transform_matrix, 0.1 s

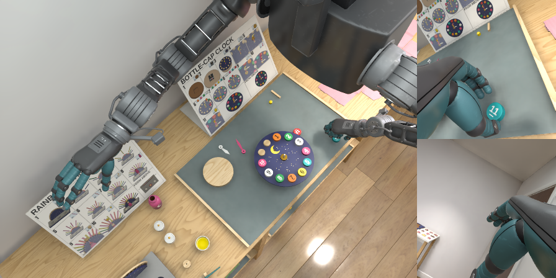R 747 -83 649, 72 16 -67, 67 6 74, 96, tips 15 -12 123, 21 106 124, 4 106 125, -13 107 122. L -52 150 48, 0 0 -100, -31 95 0, 46, tips 15 -16 124, 24 -77 125, 6 -77 125, -10 -41 66. Base. Camera 677 313 1439, -24 -34 -91, -71 70 -8
right matrix: -0.159 0.674 0.722 0.747 0.985 0.061 0.160 -0.083 0.063 0.736 -0.674 0.649; gripper: 0.096; thumb: 0.015 -0.012 0.123; index: 0.021 0.106 0.124; middle: 0.004 0.106 0.125; ring: -0.013 0.107 0.122
left matrix: -0.950 -0.312 0.001 -0.052 -0.312 0.950 -0.003 0.150 0.000 -0.003 -1.000 0.048; gripper: 0.046; thumb: 0.015 -0.016 0.124; index: 0.024 -0.077 0.125; middle: 0.006 -0.077 0.125; ring: -0.010 -0.041 0.066
base: 0.000 0.000 0.000

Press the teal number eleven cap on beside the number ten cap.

right matrix: -0.159 0.674 0.722 0.747 0.985 0.061 0.160 -0.083 0.064 0.736 -0.674 0.649
left matrix: -0.950 -0.312 0.001 -0.052 -0.312 0.950 -0.002 0.150 0.000 -0.002 -1.000 0.045; gripper: 0.044; thumb: 0.015 -0.019 0.124; index: 0.024 -0.075 0.125; middle: 0.006 -0.075 0.125; ring: -0.010 -0.040 0.065
